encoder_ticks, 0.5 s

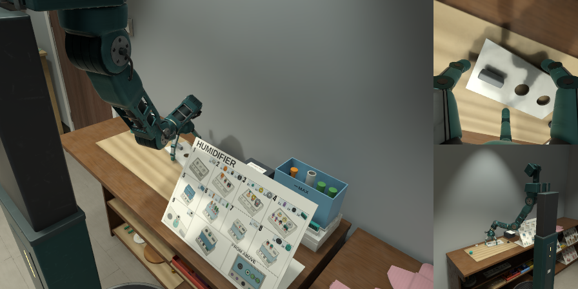R joints -21 25 70 35 -74 118, 503 223 33, -1 0 -100, -20 -98 0, 138, tips 0 -77 152, 67 39 153, -67 39 153. Torso joints 718. Base. Camera -241 -630 752, 64 56 -52, 68 -73 5
1815,2328,2847,2443,1202,3396,138,0,-77,152,67,39,153,-67,39,153,718,0,0,2048

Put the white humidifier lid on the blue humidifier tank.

1814,2330,2816,2448,1227,3378,121,0,-71,153,60,35,153,-58,34,153,718,0,0,2048
